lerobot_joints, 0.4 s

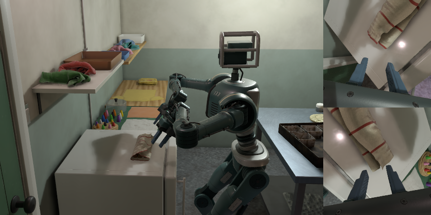R joints 91 31 -93 130 55 -95 27, 420 -84 110, 57 -5 -82, 77 -32 55, 38. L joints 85 46 -88 137 52 -96 21, 412 155 110, 57 8 -82, -75 -36 -55, 39. Torso joints 367. Base. Camera 320 1575 773, 5 -95 -32, -100 -5 0
{"right_j1.pos": 90.9, "right_j2.pos": 31.2, "right_j3.pos": -93.3, "right_j4.pos": 129.5, "right_j5.pos": 54.9, "right_j6.pos": -95.4, "right_j7.pos": 27.3, "right_grip.pos": 35, "left_j1.pos": 85.5, "left_j2.pos": 46.0, "left_j3.pos": -88.3, "left_j4.pos": 136.9, "left_j5.pos": 52.1, "left_j6.pos": -96.3, "left_j7.pos": 21.5, "left_grip.pos": 36, "t1.pos": 367.4, "forward.pos": 0.0, "left.pos": 0.0, "turn_left.pos": 0.0}

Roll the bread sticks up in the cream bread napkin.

{"right_j1.pos": 91.2, "right_j2.pos": 31.7, "right_j3.pos": -98.0, "right_j4.pos": 133.9, "right_j5.pos": 48.5, "right_j6.pos": -94.0, "right_j7.pos": 20.5, "right_grip.pos": 32, "left_j1.pos": 85.2, "left_j2.pos": 42.8, "left_j3.pos": -92.7, "left_j4.pos": 137.7, "left_j5.pos": 45.3, "left_j6.pos": -93.5, "left_j7.pos": 11.9, "left_grip.pos": 29, "t1.pos": 367.4, "forward.pos": 0.0, "left.pos": 0.0, "turn_left.pos": 0.0}
